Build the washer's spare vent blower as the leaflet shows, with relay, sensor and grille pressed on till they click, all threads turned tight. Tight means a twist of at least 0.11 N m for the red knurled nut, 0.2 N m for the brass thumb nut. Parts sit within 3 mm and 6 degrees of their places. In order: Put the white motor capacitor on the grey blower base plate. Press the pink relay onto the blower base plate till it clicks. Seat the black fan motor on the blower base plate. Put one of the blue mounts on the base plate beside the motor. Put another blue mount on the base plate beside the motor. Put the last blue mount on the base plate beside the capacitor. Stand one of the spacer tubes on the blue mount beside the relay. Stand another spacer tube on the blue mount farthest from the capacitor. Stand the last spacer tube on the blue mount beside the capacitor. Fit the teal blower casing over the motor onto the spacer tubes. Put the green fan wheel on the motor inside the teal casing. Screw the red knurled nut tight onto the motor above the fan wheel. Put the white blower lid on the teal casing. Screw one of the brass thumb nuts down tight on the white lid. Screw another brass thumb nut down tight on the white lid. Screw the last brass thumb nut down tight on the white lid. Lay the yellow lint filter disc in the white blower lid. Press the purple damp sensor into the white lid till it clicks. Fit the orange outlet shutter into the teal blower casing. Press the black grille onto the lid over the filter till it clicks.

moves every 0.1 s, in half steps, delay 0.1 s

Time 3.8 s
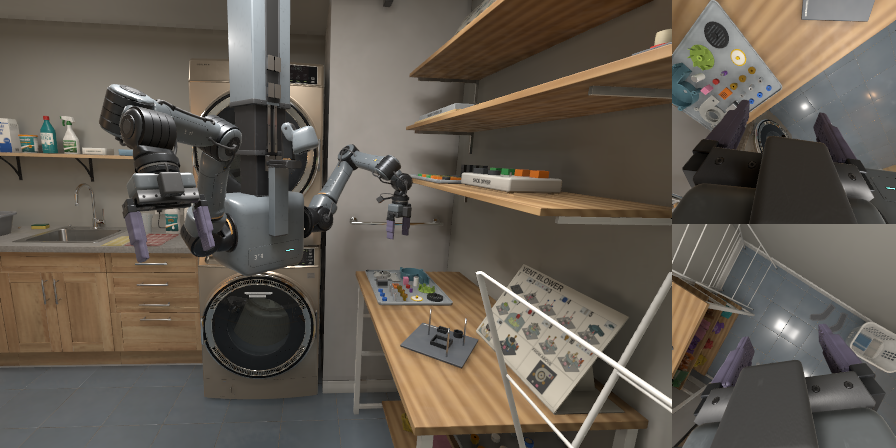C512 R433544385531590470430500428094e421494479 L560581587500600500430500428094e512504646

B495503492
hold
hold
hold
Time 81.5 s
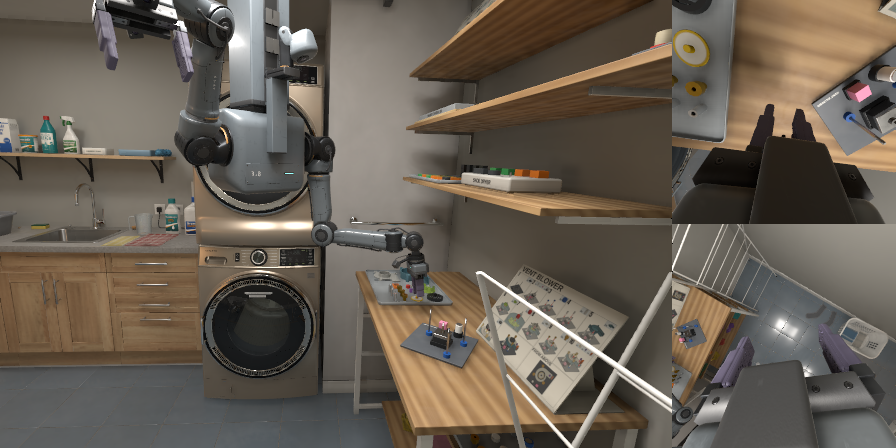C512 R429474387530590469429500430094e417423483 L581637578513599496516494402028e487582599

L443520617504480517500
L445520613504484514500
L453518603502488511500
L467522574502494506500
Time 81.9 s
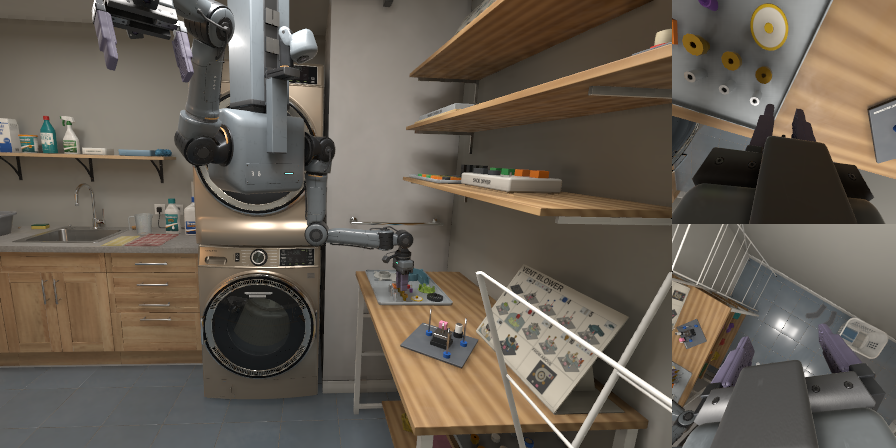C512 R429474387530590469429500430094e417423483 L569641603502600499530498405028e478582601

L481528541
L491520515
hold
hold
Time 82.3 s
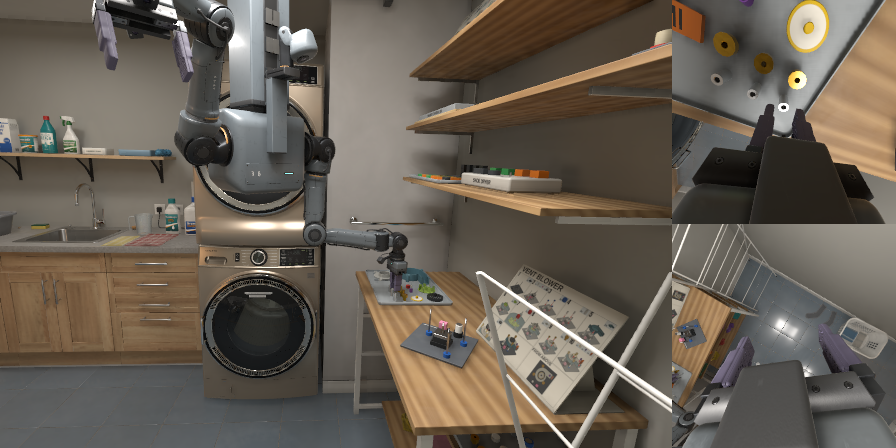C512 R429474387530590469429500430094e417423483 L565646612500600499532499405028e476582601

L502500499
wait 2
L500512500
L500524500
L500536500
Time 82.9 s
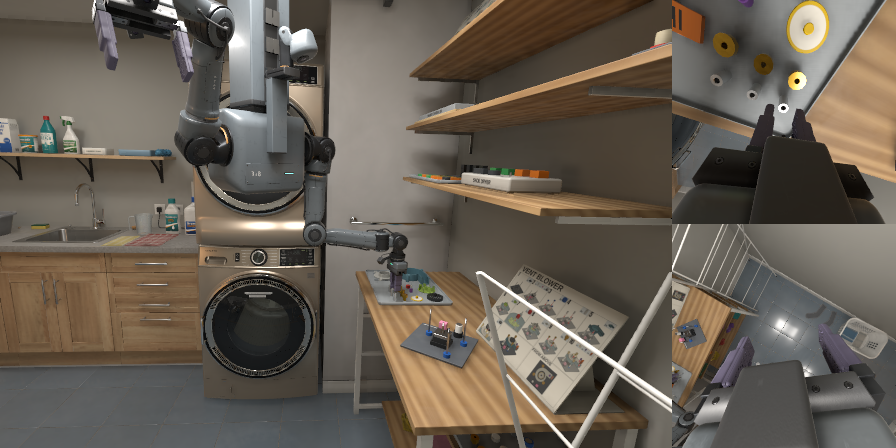C512 R429474387530590469429500430094e417423483 L565646612500600499532499405028e476582601

L503540501502498499500
L500536500
L500524500500500500500
L499512498
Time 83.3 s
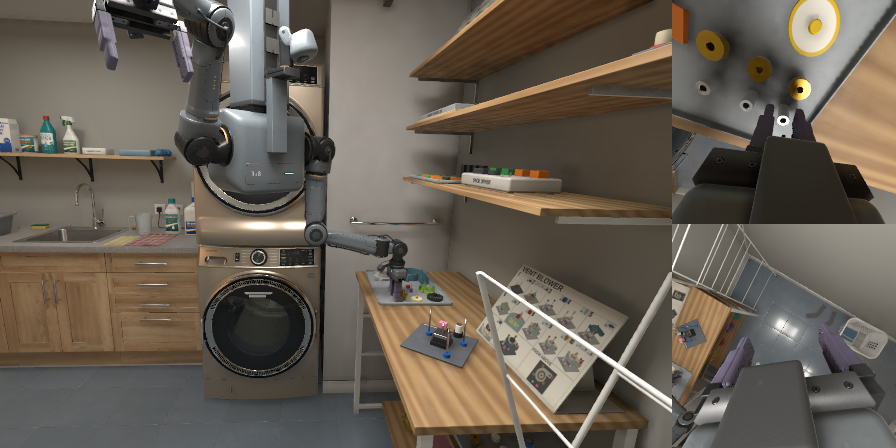C512 R429474387530590469429500430094e417423483 L566654612500600500533500406028e477582602

hold
hold
hold
L500500500500500500472
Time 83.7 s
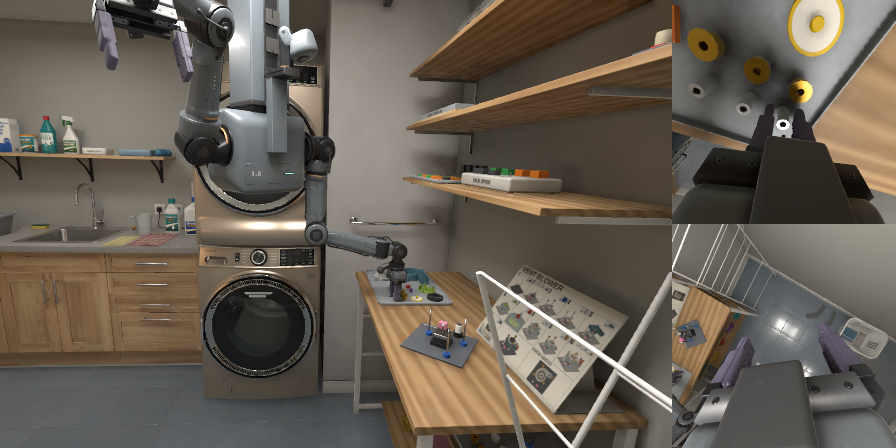C512 R429474387530590469429500430094e417423483 L565656611500600500532500405028e477582601

hold
hold
hold
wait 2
L500496500
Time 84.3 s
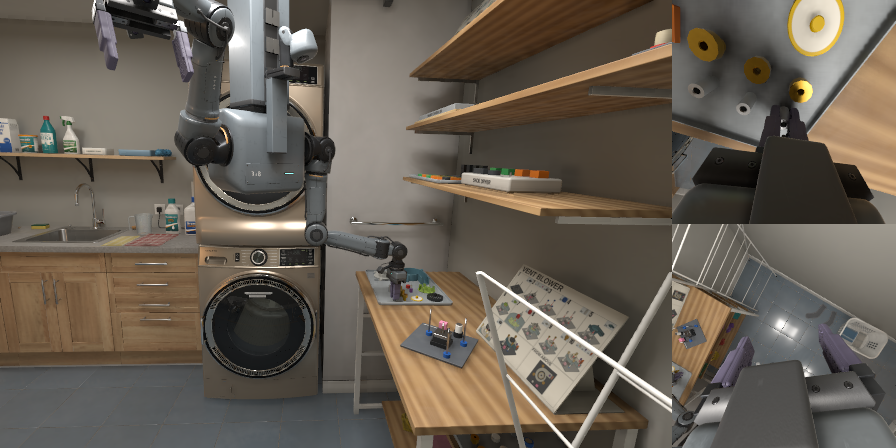C512 R429474387530590469429500430094e417423483 L565656611500600500532500405014e477582601

L502478499
L503460493
L509452466
L515454432
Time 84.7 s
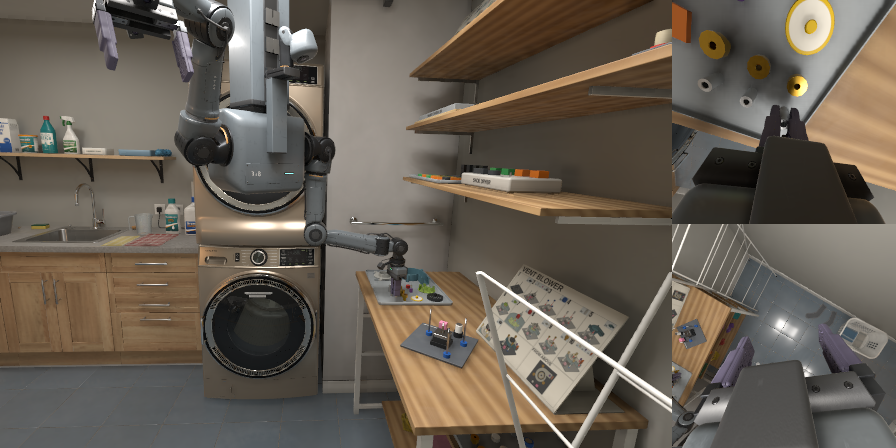C512 R429474387530590469429500430094e417423483 L566650610500600500533500405014e477582602

L525458403500502500500
L528462386500504500500
L530464378500504500500
L531464377498504501500
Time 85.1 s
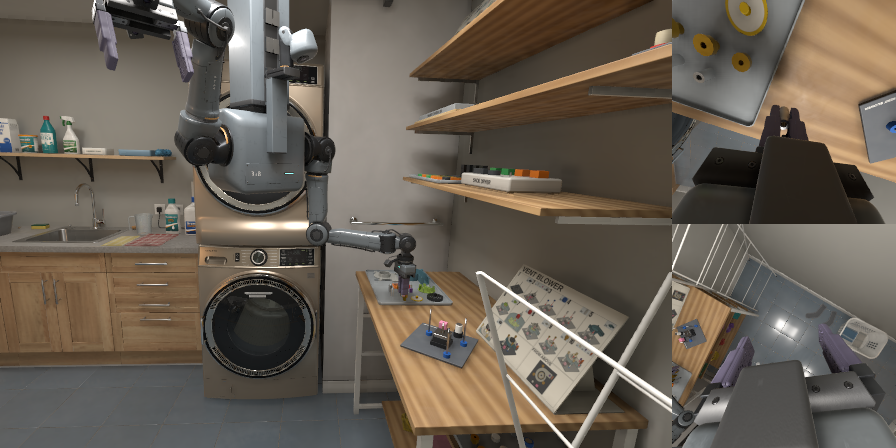C512 R429474387530590469429500430094e417423483 L571641588500600501531500405014e480582603

L530464378498504501500
L530464378500504500500
L530466378500504500500
L531464379
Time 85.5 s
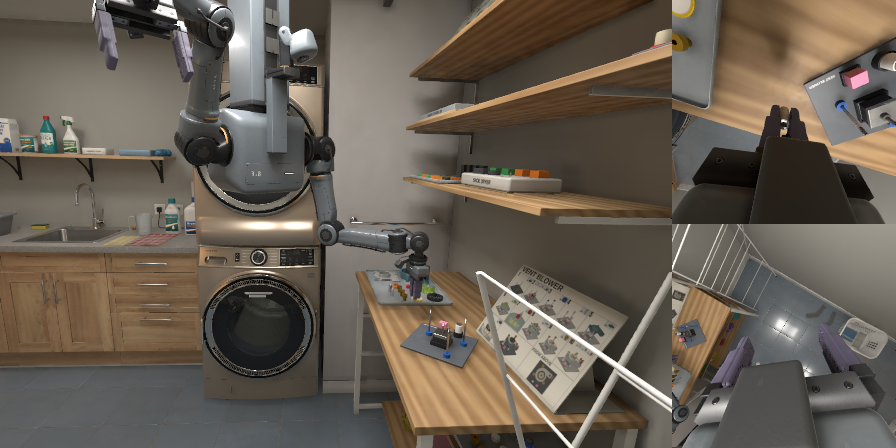C512 R429474387530590469429500430094e417423483 L577633561500600501528501404014e493581598

L529466383498504501500
L526470397
L518488426
L509508458499500498500
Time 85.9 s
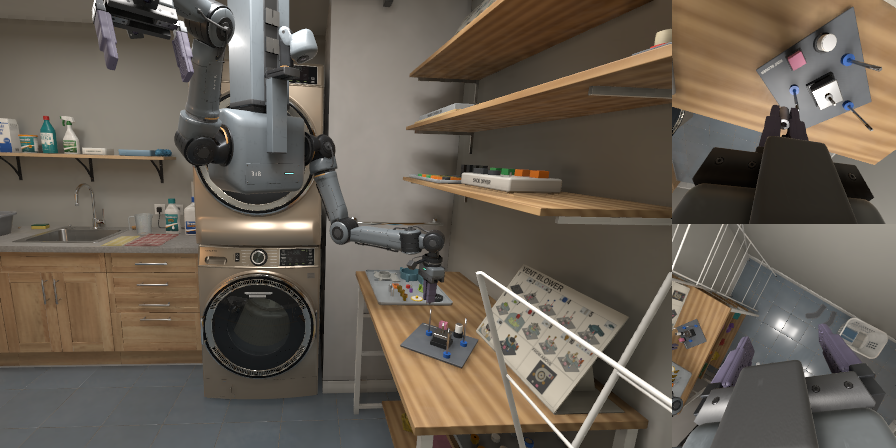C512 R429473387530590469429500430094e417423483 L583627537500600501526501403014e507576587

L502512482
hold
hold
hold
hold
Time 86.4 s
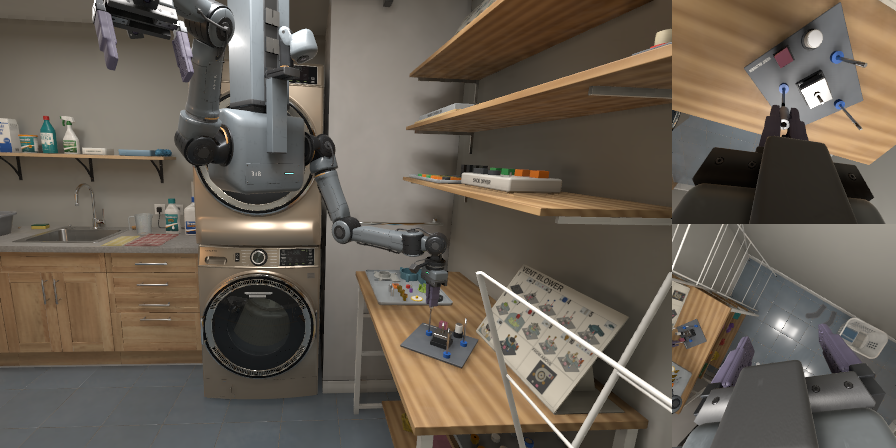C512 R429474387530590469429500430094e417423483 L584628533500600500526500403014e509574583

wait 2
L500502500
L500506500
L500508500
L500508500
L500508500
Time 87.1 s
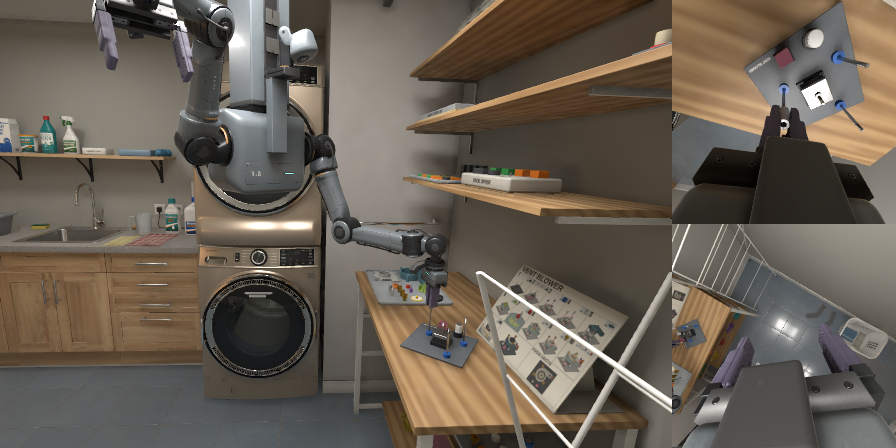C512 R429474387530590469429500430094e417423483 L584629533500600500526500403014e509574583

L500508500
L500506500
hold
hold
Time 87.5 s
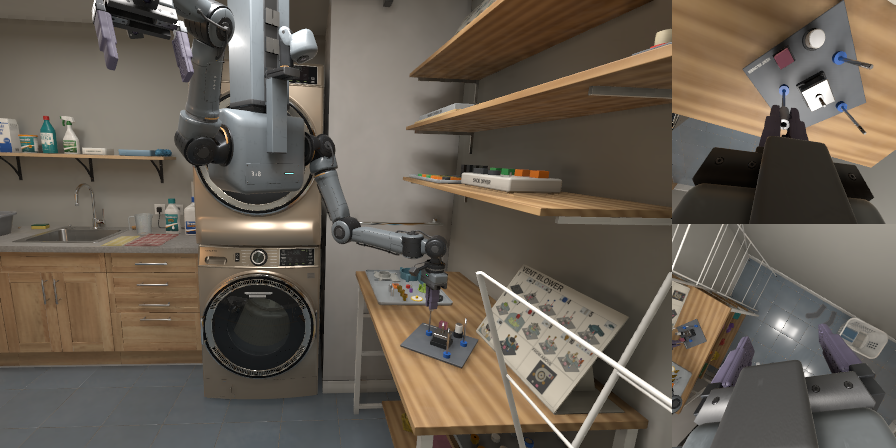C512 R429474387530590469429500430094e417423483 L584631534500600500526500403014e508574583

L500516500
L500534500
L500546500
L500552500
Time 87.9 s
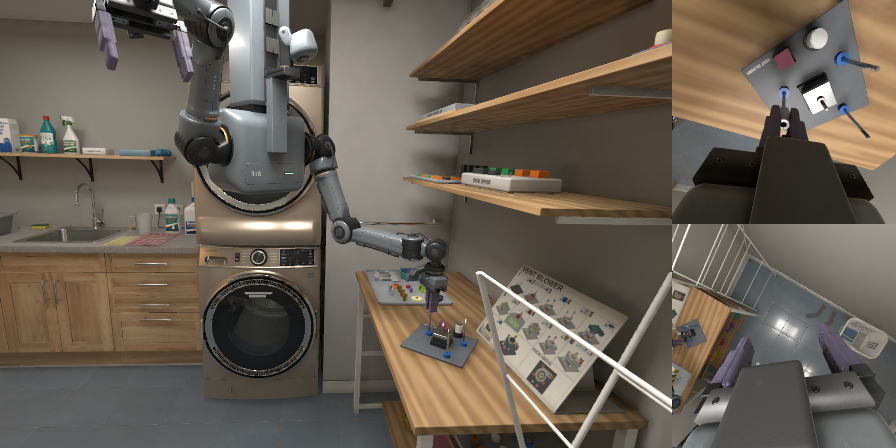C512 R429474387530590469429500430094e417423483 L584635534500600500526500403014e508574582

L500556500
L502556499
L500548500
L500534500
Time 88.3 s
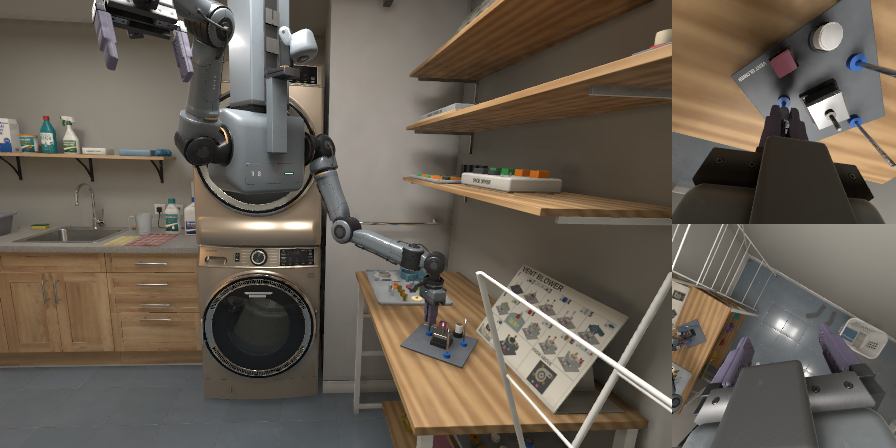C512 R429474387530590469429500430094e417423483 L584647534500600500526500403014e509573580

L500518500
hold
hold
L500502500500500500514
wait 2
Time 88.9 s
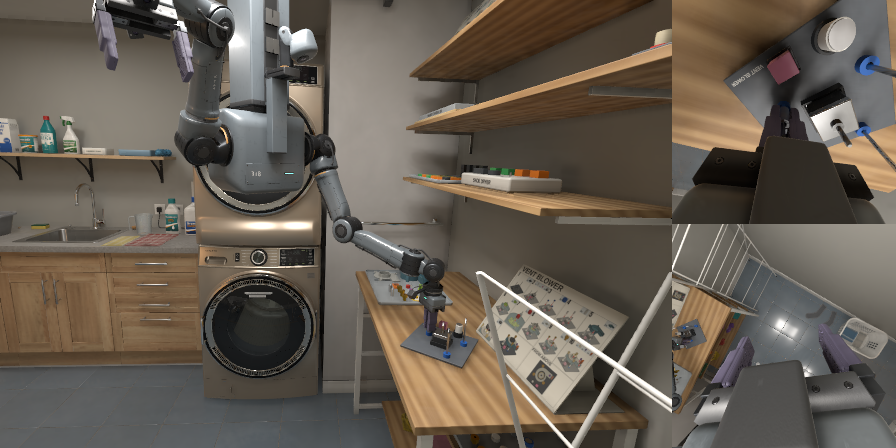C512 R429474387530590469429500430094e417423483 L584651534500600500526500403014e509573579

hold
hold
hold
L500496500
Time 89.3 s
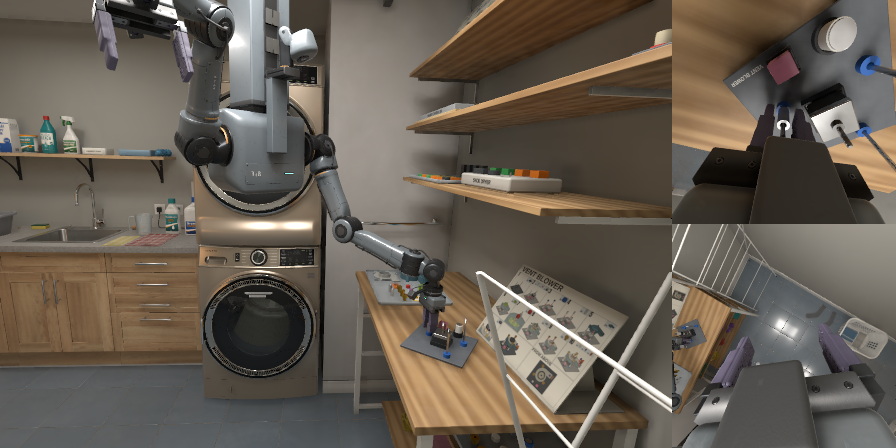C512 R429474387530590469429500430094e417423483 L584652534500600500526500403028e509573579

L500478500
L500454500
L501422502502496499500
L502400506503492498500
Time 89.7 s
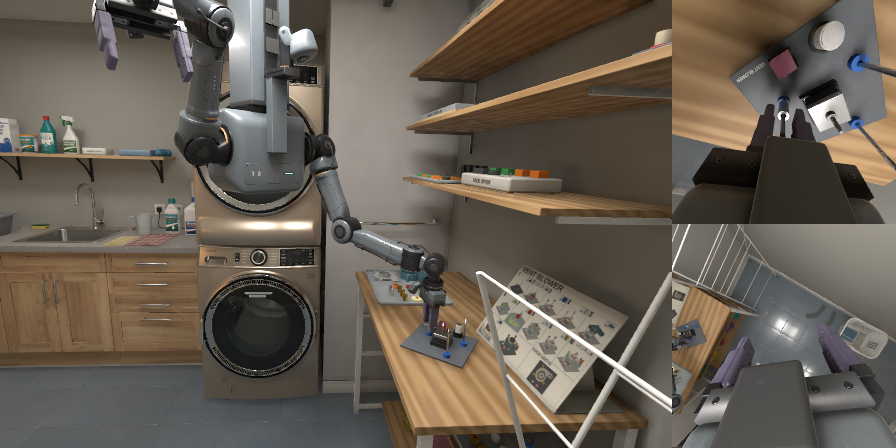C512 R429474387530590469429500430094e417423483 L584644534500600500526500403028e509573580

L496408524505488497500
L490434547507484496500
L481476584507480493500
L475506612509478492500
